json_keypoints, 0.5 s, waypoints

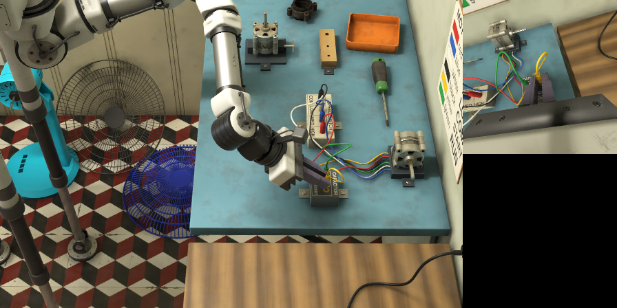R 818 -281 69, 76 -2 -64, -3 -100 -1, 10. Camera 684 -1260 1238, -3 67 -74, 100 0 -4
{"arm": {"points": [725.7, -279.2, 145.8, 818.0, -266.4, 68.7, 817.1, -296.3, 68.4]}}

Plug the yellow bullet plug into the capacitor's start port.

{"arm": {"points": [725.8, -279.2, 123.9, 817.8, -271.3, 46.6, 817.2, -291.4, 46.5]}}
